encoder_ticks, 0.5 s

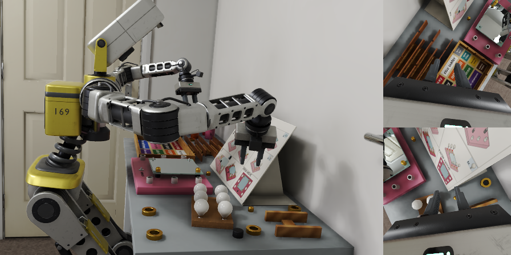R joints 88 64 -78 87 -69 82 -51, 493 -295 148, 12 46 -88, 96 -27 0, 35. L joints 122 75 -107 102 -60 81 -41, 428 305 210, 18 -44 -88, -93 -37 0, 36. Torso joints 310. Base. Camera 95 -1303 430, 20 96 -18, 98 -19 8
3045,2777,1162,3038,1262,2982,1464,35,3440,2907,828,3211,1360,2965,1584,36,310,0,0,2048

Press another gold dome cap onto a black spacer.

2934,2775,1130,2962,1255,2887,1328,35,3440,2907,828,3211,1360,2965,1584,36,310,0,0,2048
